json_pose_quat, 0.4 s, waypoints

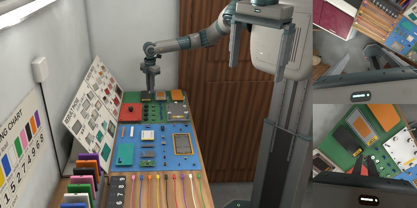R 179 -746 89, 0 -1 -100, -8 100 -1, 19. L 499 152 562, 0 0 -100, 0 -100 0, 128. Base. Camera 1152 576 843, -54 -70 -46, -79 62 -2
{"right": {"position": [0.179, -0.746, 0.089], "rotation": [0.002, -0.039, 0.999, -0.005], "gripper": 0.019}, "left": {"position": [0.499, 0.152, 0.562], "rotation": [0.000, -1.000, 0.000, 0.001], "gripper": 0.128}, "base": [0.000, 0.000, 0.000]}

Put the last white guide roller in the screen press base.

{"right": {"position": [0.152, -0.641, 0.073], "rotation": [0.001, -0.113, 0.994, 0.001], "gripper": 0.000}, "left": {"position": [0.500, 0.152, 0.562], "rotation": [0.000, -1.000, -0.001, 0.001]}, "base": [0.000, 0.000, 0.001]}
